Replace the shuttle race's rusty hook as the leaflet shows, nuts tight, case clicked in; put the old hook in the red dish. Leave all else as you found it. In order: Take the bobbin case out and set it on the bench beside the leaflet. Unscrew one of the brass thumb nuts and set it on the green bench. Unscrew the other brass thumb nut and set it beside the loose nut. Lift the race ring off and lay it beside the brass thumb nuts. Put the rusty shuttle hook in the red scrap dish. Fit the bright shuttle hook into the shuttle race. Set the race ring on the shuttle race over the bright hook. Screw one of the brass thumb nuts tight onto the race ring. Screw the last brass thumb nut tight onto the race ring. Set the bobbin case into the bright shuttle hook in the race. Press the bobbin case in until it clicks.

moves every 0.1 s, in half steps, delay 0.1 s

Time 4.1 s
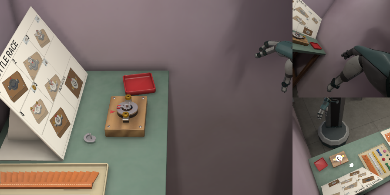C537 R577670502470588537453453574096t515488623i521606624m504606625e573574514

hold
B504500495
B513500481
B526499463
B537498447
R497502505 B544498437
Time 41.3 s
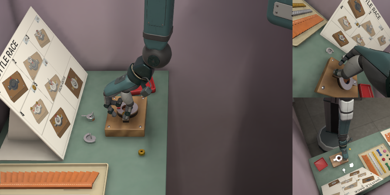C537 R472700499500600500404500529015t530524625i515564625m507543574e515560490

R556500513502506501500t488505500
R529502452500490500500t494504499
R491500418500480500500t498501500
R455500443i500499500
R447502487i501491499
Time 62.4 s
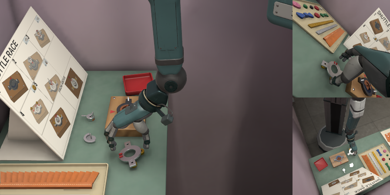C537 R479703468500600500400500505073t515503625i524591626m506591626e512561470

hold
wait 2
Rm500499499
Rt500497500i498504500m499485495
Rt500491500i495510500m498465481
Rt500487499i493513499m499459463
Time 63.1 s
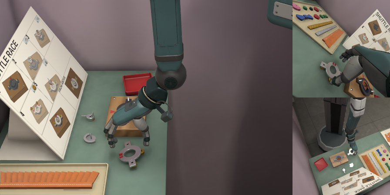C537 R479701468500600500400500505070t515500625i522595626m505574620e512561470

Rt500488498i493510497m501469455
hold
hold
hold
hold
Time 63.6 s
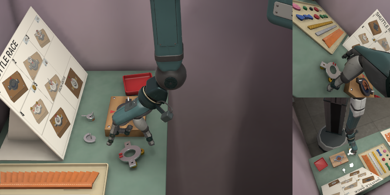C537 R479701468500600500400500505070t515488623i515601625m506543575e512561470

Rm500500499
R502498501t500507502i500499500
R502490501t500512503i500494502m500500498
R500478500t500506502i499500500m500500499
R499464502499500502500t500508502i500497501m500500499
R499458509500502504500t500504499i500498499m500500501
R500464519501504510500t500508499i500492499
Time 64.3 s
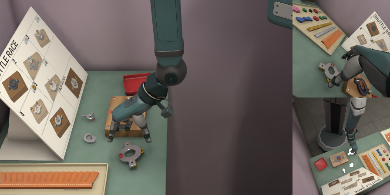C537 R479696468499600500400499505058t515498626i515597626m506544573e512555471

R501478526502506513500i500493499
R499490532501508517500t500508499i500492499
R500498535501508517500t500510500i500489500
R500500535501508517500t500511500i500489500
R502500536503508518500t500511500i500488500
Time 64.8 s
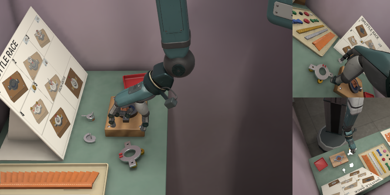C537 R478692477485599502402485512035t515512625i515581626m506544574e512556476

R502502536503508518500t500509500i500488500
R499502537503508518500t500509500i500488500
R499502537502508515500t500509500i500488500
R498500538502510513500t500510500i500494500
R496500545501510505500t500511500i500494500
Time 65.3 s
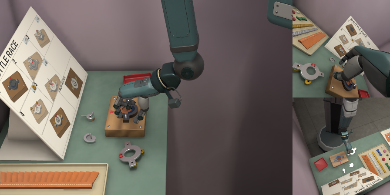C537 R477692485472596505406471518015t515524625i515565626m506544574e513562483

R495498551499512497500t500503499i501495499
R496498553498512492500i500498500
R494498552497512486500t500502499i500497499
R494498552498510485500t501509498i501492498m500500498
R494498552497510486500t501515496i502486495m500500497
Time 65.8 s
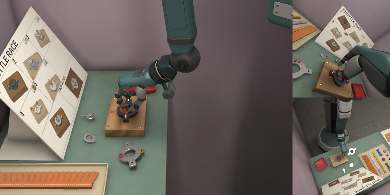C537 R476692498478597506407477528006t515531624i516560625m506544574e515558491

R494500548496510488500t500499501i500502501m500500501
R497500540497508489500t500499500i500501500m500500501
R498504527497504493500t499493502i499507502m500500502
R499508513499502497500t499498501i499504501
R501508505
